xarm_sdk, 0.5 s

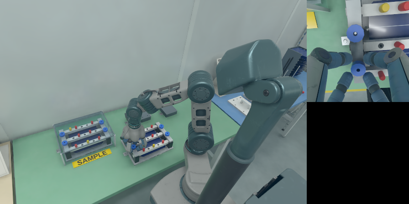R 392 147 93, 0 0 -100, -77 -63 0, 34, tips 0 -26 158, 26 0 158, 0 27 158, -26 0 158. Base. Camera -150 453 921, 62 -45 -64, -52 -85 10
arm.set_servo_cartesian([392.0, 147.3, 93.4, -179.9, 0.1, -50.6])
arm.set_gripper_position(180)
arm.move_thumb(0.0, -26.2, 157.9)
arm.move_index(26.5, 0.0, 158.0)
arm.move_middle(0.0, 26.7, 157.8)
arm.move_ring(-26.5, 0.0, 158.0)
base.move(0.0, 0.0, 0.0)

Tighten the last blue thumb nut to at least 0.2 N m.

arm.set_servo_cartesian([391.8, 147.1, 93.6, -179.9, 0.1, -50.9])
arm.set_gripper_position(44)
arm.move_thumb(0.0, -13.9, 155.1)
arm.move_index(10.7, 0.0, 153.2)
arm.move_middle(0.0, 11.8, 153.3)
arm.move_ring(-11.1, 0.0, 153.3)
